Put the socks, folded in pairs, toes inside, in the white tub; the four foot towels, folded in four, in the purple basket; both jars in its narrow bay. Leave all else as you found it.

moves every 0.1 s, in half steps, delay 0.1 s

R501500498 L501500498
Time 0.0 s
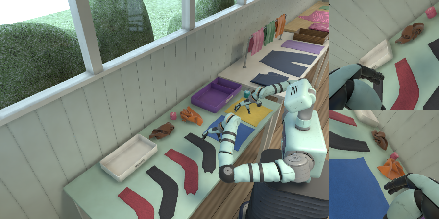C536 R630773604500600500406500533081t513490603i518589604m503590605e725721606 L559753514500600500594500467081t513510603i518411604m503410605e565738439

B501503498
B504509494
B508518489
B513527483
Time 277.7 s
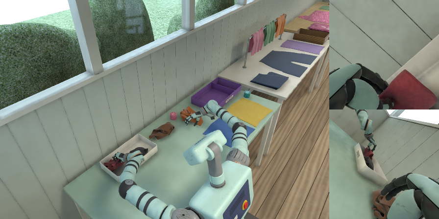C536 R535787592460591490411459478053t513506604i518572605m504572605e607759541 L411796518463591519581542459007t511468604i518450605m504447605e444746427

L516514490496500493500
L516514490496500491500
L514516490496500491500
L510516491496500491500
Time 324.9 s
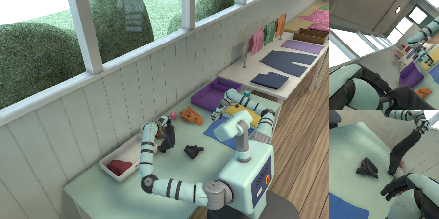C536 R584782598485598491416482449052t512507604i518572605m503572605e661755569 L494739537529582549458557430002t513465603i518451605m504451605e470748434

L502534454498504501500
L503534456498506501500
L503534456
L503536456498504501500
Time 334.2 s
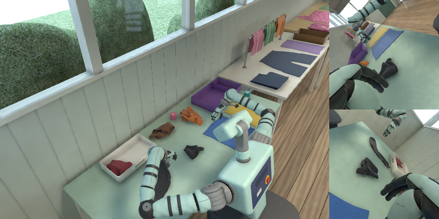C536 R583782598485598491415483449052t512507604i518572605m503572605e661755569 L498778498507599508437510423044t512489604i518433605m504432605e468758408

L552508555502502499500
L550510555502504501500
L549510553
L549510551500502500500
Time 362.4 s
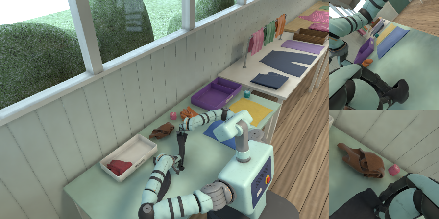C536 R517784564499600505473495596000t514535602i518548605m504546604e590752573 L507784493509598514449517416000t512464602i517452604m503453604e469751399

B500513500
B500527500
B500539500
B500549500
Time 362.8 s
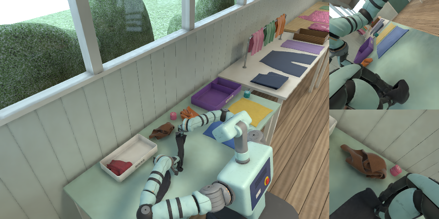C536 R515785562498600505473495596000t514535602i518548605m504546604e586752568 L505784491509599514449517416000t512464602i517452604m503453604e465751394

B500556500
B500559500
B500558500
B500553500
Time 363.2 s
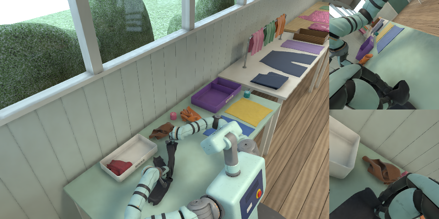C536 R500784544499600505473495596000t514535602i518548605m504546604e570752550 L489784473509599514449517416000t512464602i517452604m503453604e450751376

B500544500
B500533500
B500521500
hold
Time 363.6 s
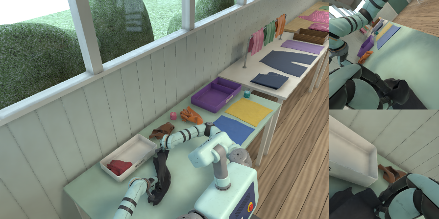C536 R484784526499600505473494596000t514535602i518548605m504546604e557752536 L473784455510598515449518416000t512464602i517452604m503453604e436751361

hold
hold
hold
hold
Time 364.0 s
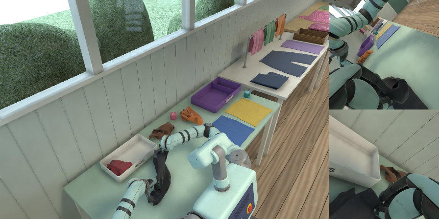C536 R483784525499600505473495596000t514535602i518548605m504546604e556752534 L473784455509599514449517416000t512464602i517452604m503453604e435751360

hold
hold
hold
hold
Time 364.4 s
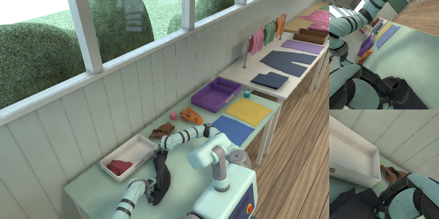C536 R483784525499600505473495596000t514535602i518548605m504546604e556752534 L472784454509598515449517416000t512464602i517452604m503453604e435751360

hold
hold
hold
hold
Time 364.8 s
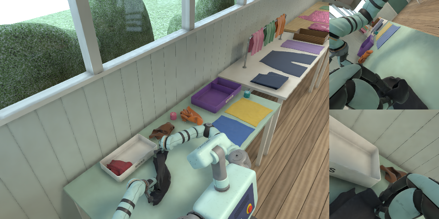C536 R483784525499600505473495596000t514535602i518548605m504546604e556752534 L472784454509598515449517416000t512464602i517452604m503453604e435751360

hold
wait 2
R512508499 L512508499
R523514500 L522516496
R525516502 L522518496
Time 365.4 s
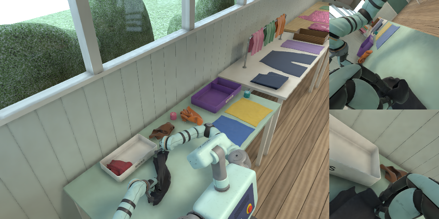C536 R484786525499600505473495596000t514535602i518548605m504546604e557752534 L474785454509599515449517416000t512464602i517452604m503453604e435751360

R521518501 L518518497
R515520500 L512520499
R508518500 L508520498
R502518499 L503520497
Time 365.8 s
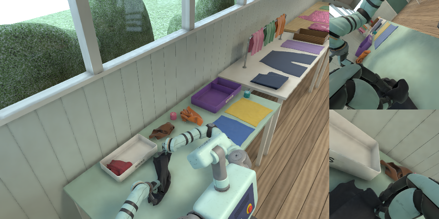C536 R488789525498600505473495596000t514535602i518548605m504546604e560754536 L477789454509599514449517416000t512464602i517452604m503453604e435753361

R498520501 L498520499
R494522502 L492522500
R490522501 L490522501
R488522501 L488522501
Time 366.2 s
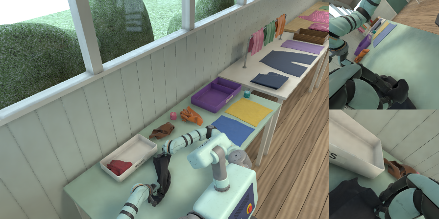C536 R487794526499600505473495596000t514535602i518548605m504546604e560757535 L476794454509598515449517416000t512464602i517452604m503453604e435756360

R486520502 L488522501
R486520502 L486522502
R488520501 L486520502
R488520501e492524492 L488518501
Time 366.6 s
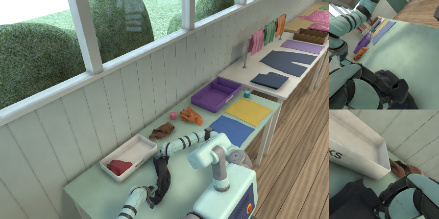C536 R484799526499600505473495596000t514535602i518548605m504546604e558761534 L472799455510598514449517416000t512464602i517452604m503453604e436759360

R488518501 L488518501
R488518501 L488518501502500499500
R488518501 L486518502504500499500
R488516501 L488516501504500499500
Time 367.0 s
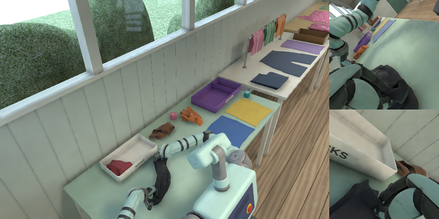C536 R481803527499600505473495596000t514535602i518548605m504546604e556765532 L470803455510598515449518416000t512464602i517452604m503453604e436762359

R488516501 L488516501
R490514501 L490516501502500499500
R492514500 L492516500
R492514500 L492514500
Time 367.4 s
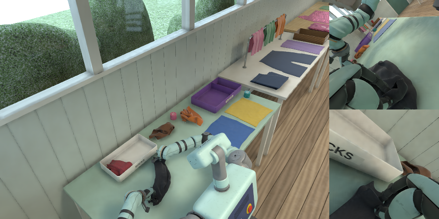C536 R478807527499600505473495596000t514535602i518548605m504546604e554768530 L466807456511598517449521417000t512464602i517452604m503453604e437764358

R494514502 L494514500
R496514499 L494514502
R496512501 L496512501
hold
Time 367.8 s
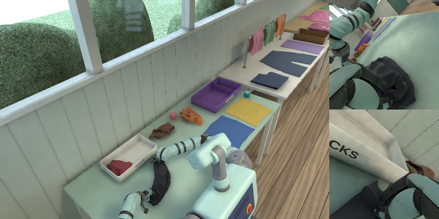C536 R476810528499600505473495596000t514535602i518548605m504546604e553769529 L465810456511598517449520417000t512464602i517452604m503453604e438766358

R501502498
hold
hold
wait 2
R500500500 L503500495
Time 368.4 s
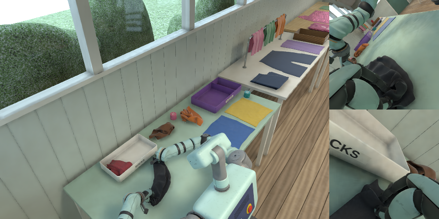C536 R476810528499600505473495596000t514535602i518548605m504546604e553770529 L464810456511598517449520417000t512464602i517452604m503453604e438767358

R501502502 L506500490
Rt500507497i499493497m500498499 L507502488t502494498i500507498m501502499
R501502502t499498501i500499500m500503501 L505502488t501503501i500500499m501498500
R501502504t499491502i500504501m500506501 L502500491t501510502i500495501m500494501
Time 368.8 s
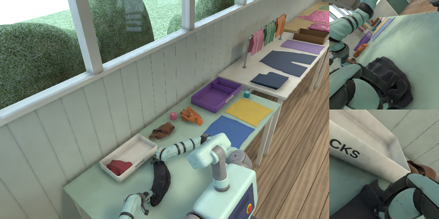C536 R475811528499600505473495596000t514535603i518548605m504546604e553770529 L465811454511598517449520417000t512465602i518452605m503452604e438766357

R499500504m500506501 L500500492t501509502m500496501
R500500506t499487501i500509500m500508500 L500500492t500514502i500490501m500491501
R500500506t499496500i500503500m500502500 L498500492t500505501i500496500m500497500
R500500506t500494500i500506500m500506500 L497502490t500507500i500493500m500493500
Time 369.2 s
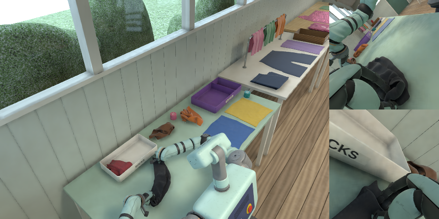C536 R475811529499600505473495596018t513524604i518554605m504554605e553770529 L465811452511598517449520417019t513476605i518445605m504445605e438766355

R500498506t500499500i500502500m500502500 L497502490t500501500i500499500m500499500
R499498504t500493500i500507500m500508500 L498500492t500506500i500494500m500494500
R501498504t500498500i500502500m500502500 L498500494t500502500i500499500m500499500
R503492503t500493500i500506500m500506500 L498494494t500507500i500493500m500493500
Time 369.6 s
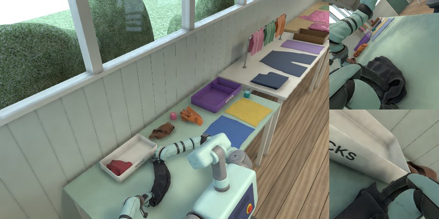C536 R474811530499600505473495596024t513521604i518558605m504558605e553770529 L464811451511598517449520417026t513480605i518441605m503441605e439765353

R502482501t500498500i500502500m500502500 L498484494t500502500i500499500m500498500
R502468499t500494500i500506500m500506500 L499474496t500506500i500494500m500494500
R504460499t500498500i500502500m500502500 L499466496t500502500i500499500m500499500
R504458499t500495500i500505500m500504500 L501464496t500505500i500496500m500496500
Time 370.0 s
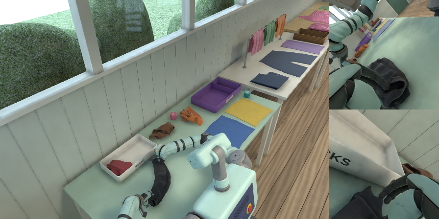C536 R475806531499600505473495596036t512515604i518564605m503564605e553768530 L463806450511598517449520417037t512485605i518436605m503435605e439763352

R504460499t500498500i500502500m500502500 L501464498t500502500i500498500m500499500
R504466499t500496500i500504500m500503500 L502468499t500503500i500497500m500497500
R506470500500498500500i500502500 L502472499
R508472500500494500500t500497500i500502500m500503500 L501472498500498500500t500502500i500498500m500498500
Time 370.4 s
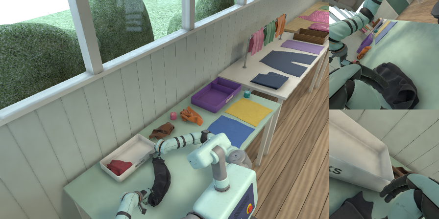C536 R475797531498600505473495596043t512512604i518568605m503567605e552763531 L463799449511598517449520417043t512488605i518433605m503433605e438758351

R508472500500492500500i500502500 L503474497t500502500i500498500m500498500
R510472497502490499500t501498500m500502500 L504474499499498498500
R510472497502486499500t501498500i500502500m500502500 L502474499500496500500t500502500
R512474497500484500500 L504474499500496500500i500499500m500499500
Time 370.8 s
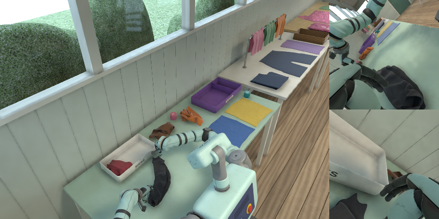C536 R477791531498600506466494594048t513509604i518570605m503570605e555760532 L463793449511598517450520416047t512490605i518431605m503431605e438755351

R514474496501482502500t500498500i500502500 L504474499500496500500i500499500m500499500
R515474496501480502500m500501500 L504474499498496501500i500499500
R516476498502478499500m500501500 L506476498498494501500t500501500i500499500m500499500
R515478496502476499500t500499500m500501500 L504476499500494500500i500499500
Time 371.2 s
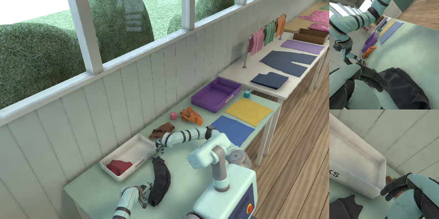C536 R479785530497600506453493588051t513507604i518571605m503571605e559758535 L464787449510598517453520414049t512491605i518430605m503430605e438751351

R517478495501474502500t500499500i500501500m500501500 L504476499500494500500i500499500m500499500
R519478495501472502500 L506476498499494502500i500499500
R521480494502470501500t500499500m500501500 L506478498499494502500t501501500i500499500m500499500
R522482496502468501500 L504478499500492500500
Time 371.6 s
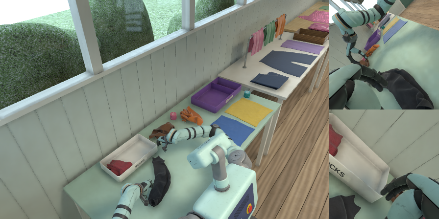C536 R483780530494600507435491576053t513507604i518572605m503572605e566758537 L465781449508598517457519411050t512492605i518429605m503429605e438747350

R522480496501468502500 L504478499500492500500t500501500i500499500m500499500
R523482494501466502500 L506478500498492501500t500501500
R521486494501466502500 L506480500498492501500
R514492496500480500500
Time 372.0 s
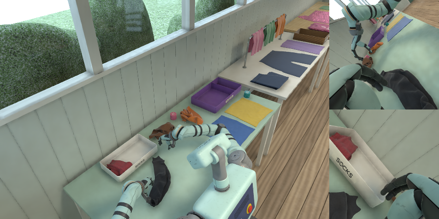C536 R488776529491599506418489556054t513506604i518572605m503573605e575758539 L465776449507598516463518409052t513493605i518428605m503428605e438744350

R506496498 L502498499500498500500
hold
R500500500500500500500
hold
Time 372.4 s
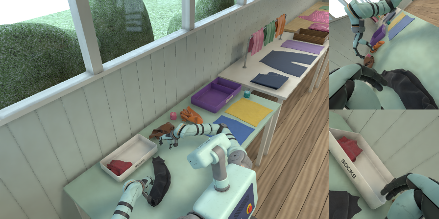C536 R489775528491599506415490552054t513506604i518572605m503573605e578759539 L465776449507598516465518408052t513493605i518428605m503428605e438743350

hold
R501502496500486500500 L495498497
R498502494500472500500 L489498497
R498502494500468500500 L487498497
R498504494500466500500 L487498497
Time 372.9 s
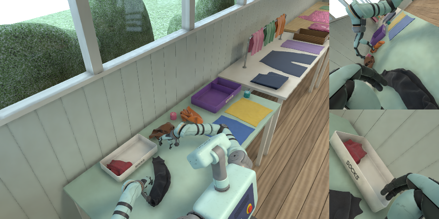C536 R488776528491599505411490545054t513506604i518572605m503573605e579760539 L464775449507598516465518408052t513493605i518428605m503428605e438742350

R498506492500466500500 L485498498
R498506492498468501500e501520496 L485496500
R498506492498468499500e497520495 L485496500
R498506494499468498500 L486498502500502500500
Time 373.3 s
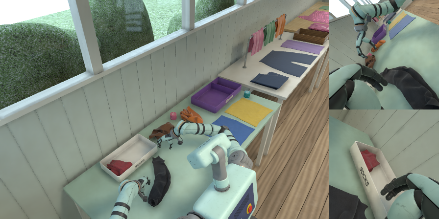C536 R488776527490600502403490521054t513506604i518572605m503573605e581763539 L461775449507598516465518408052t513493605i518428605m503428605e439742349

R498508492500468500500 L484498502
R498510492500470500500 L484498502
R498510492500470500500 L484498502
R497510490500468500500 L485498504
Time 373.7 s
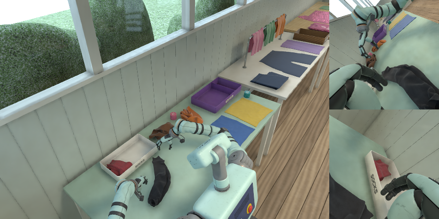C536 R487778525491600499401491493054t513506604i518572605m503573605e580766538 L457774449507598516464518408052t513493605i518428605m503428605e438743350

R498510492500470500500 L483496505
R496512493502470499500 L483498505
R496512491501470498500 L483498506
R497512490499470498500 L483498506500502500500
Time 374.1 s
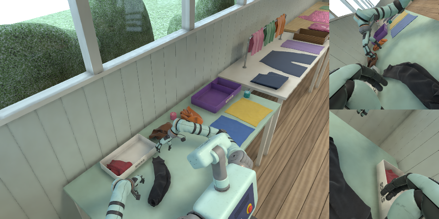C536 R486781523492600498405491469054t513506604i518572605m503573605e577769537 L453773450507598516464518408052t513493605i518428605m503428605e438744351

R497512490500470500500 L485498506
R496512491500470500500 L483498506
R496514491500470500500 L484498508
R497514490500470500500 L484498510501502502500
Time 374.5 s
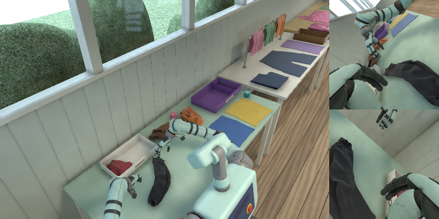C536 R485784521493600496415492448054t513506604i518572605m503573605e573770536 L448773452508598516463518409052t513493605i518428605m503428605e437745353

R497514490502470499500 L484498510
R496514491502472499500 L484496510
R496514491500472500500 L484498510
R497514490500472500500 L484498510
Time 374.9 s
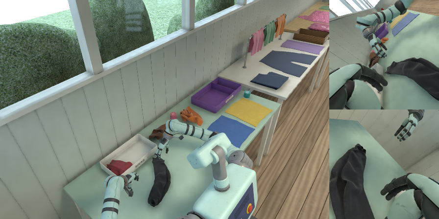C536 R483787519494600495429492430054t513506604i518572605m503573605e568771534 L444772455507598516462517409052t513493605i518428605m503428605e436746356

R497514490502470499500 L485498512500502500500
R496514491501470498500 L485498514
R495516489499470498500 L481496515
R495518489500470500500 L479498516e495498522
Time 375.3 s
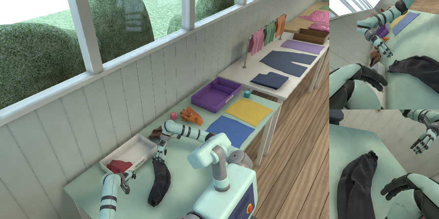C536 R482790518497600494447493415054t513506604i518572605m503573605e562771532 L440772458508598516461517410052t513493605i518428605m503428605e435747360

R495520487502468499500 L478498520501502502500
R494522485502464499500 L475496523
R492524486502464501500 L473496524500502500500
R492526486502466499500 L473498524500504500500
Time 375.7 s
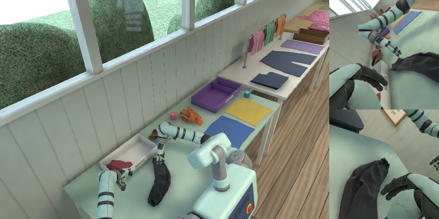C536 R481795515499600494471493404054t513506604i518572605m503573605e554770529 L435771462507599515460517410052t513493605i518428605m503428605e434747366

R494526485502466499500 L474498526
R494526485502470499500 L475498523501502502500
R495526487502474499500 L478498520
R497526490502478501500 L481498515502502501500
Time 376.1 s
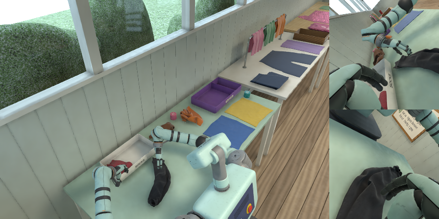C536 R479800512500600494494494400054t513506604i518572605m503573605e546770525 L429771467508599515458517411052t513493605i518428605m503428605e433748374

R498524492501484502500 L488498511
R498522494500490500500 L494498508
R501520496
R502520499
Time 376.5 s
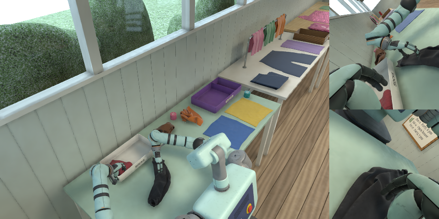C536 R478806510501600494510494401054t513506604i518572605m503573605e542771522 L425771471508598516457518412052t513493605i518428605m503428605e433749378

R502518499
R502518499
R502518499
R502516499
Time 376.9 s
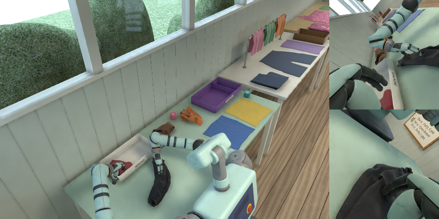C536 R478811510501600495510495401054t513506604i518572605m503573605e542773521 L425771471508598516457518412052t513493605i518428605m503428605e433749379

R502510499
hold
hold
Rt500503500i500498500m500498500
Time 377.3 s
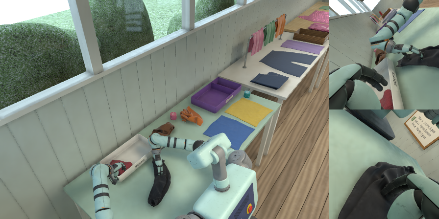C536 R478812510501600495510495401054t513506604i518572605m503573605e542774520 L425771471508598516457518412052t513493605i518428605m503428605e433749379

Rt500508500i500496500
Rt500515499i499491500m500495500
Rt501522497i499487498m500493499
Rt501520497i499488498m500492499
Ri500491498m500492499
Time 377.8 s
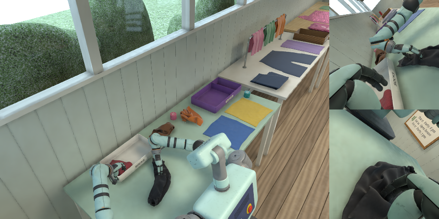C536 R478812510501600495510495401037t513517604i517564605m503568605e542774520 L425771471508598516457518412052t513493605i518428605m503428605e433749379

Rt500504500i500496500m500494500
Rt500499501i500499500m500497500
Rt500494502i500503501m500500501
Rt499489502i501507501m500503501
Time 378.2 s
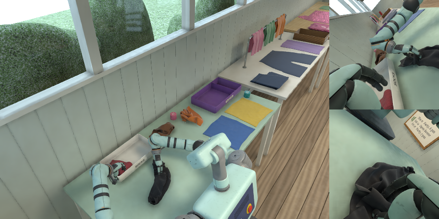C536 R478813510501600495510495401019t513527602i517557604m503561604e542774520 L425771471508598516457518412052t513493605i518428605m503428605e433749378

Rt499487502i501507501m500504501
Rt499487502i501507501
Rt500489501i500505501m500503500
Rt500490500i500502500
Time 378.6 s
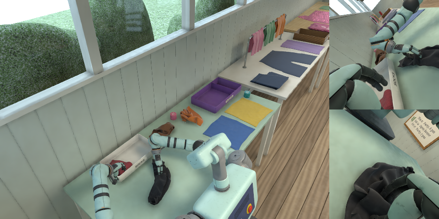C536 R478812510501600495510495401032t513519604i518563605m503564605e542774520 L425771471508598516457518412052t513493605i518428605m503428605e433749378

Rt500491500m500501500
Rt500500501i500499500
Rt501510500i500495500m500497500
Rt501518497i499490499m500495499
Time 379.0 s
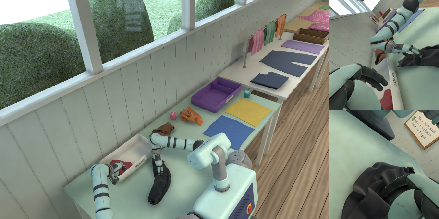C536 R478812510501600495510495401039t512514604i518565605m503565605e542774520 L425771471508598516457518412052t513493605i518428605m503428605e433749379

Rt502521495i499488498m500494499
Rt502518495i500489497m500493498
Rt501511497i500492498m500494499
Rt500507499i500494499m500495500
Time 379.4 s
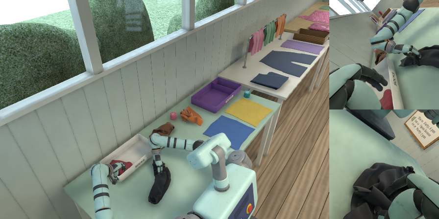C536 R478813510501600495510495401009t514534600i517553603m503558603e542774520 L425771471508598516457518412052t513493605i518428605m503428605e433749379

Rt500505499i500494499m500496500
Rt501506499i500493499m500496500
R502502499t501508497i500492498m500495499
hold
Rt501509496i499491497m500496499
hold
Rm500496499
Rt501509497
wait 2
Rt501510496i500491497m501496499
hold
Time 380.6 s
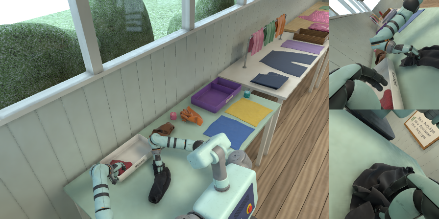C536 R478813510501600495510495401004t514536602i517551604m503552604e542774520 L425771471508598516457518412052t513493605i518428605m503428605e433749378

hold
Ri500490497
R502500499
R503494497m500495499
R503486497t501511496
R501482498
R501480498i499490497m500495498
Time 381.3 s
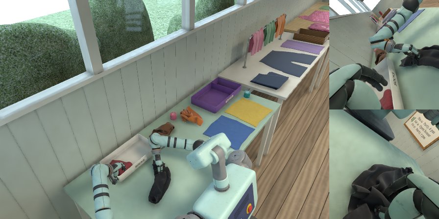C536 R478811510501600495510495401003t514535602i518551605m504551605e543774521 L425771471508598516457518412052t513493605i518428605m503428605e433749378

R503478497t501512495i499489496
R502476493
R501474489
R502470485496500499500
